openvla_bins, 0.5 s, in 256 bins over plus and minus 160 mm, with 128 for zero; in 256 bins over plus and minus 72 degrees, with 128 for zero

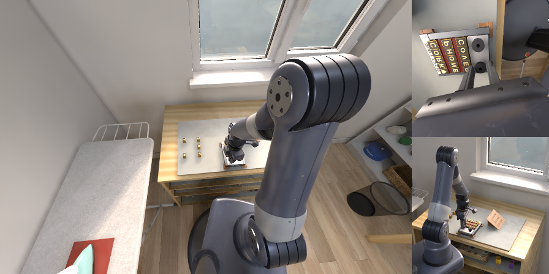R 126 106 729, 0 58 82, 29 78 -55, 30. Base. Head 15 55. Camera 724, 0 -57 -82

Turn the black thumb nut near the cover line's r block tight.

128 128 128 128 67 42 69 128 128 128 128 128
